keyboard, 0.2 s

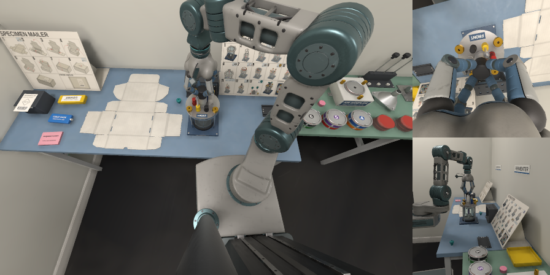R -17 480 423, 0 100 0, -53 0 85, 34, tips 0 -26 156, 27 0 157, 0 27 157, -27 0 156. Base. Camera 754, 0 92 40, 100 0 0

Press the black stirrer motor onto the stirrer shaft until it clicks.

> f4 x15 thumb 0 0 1
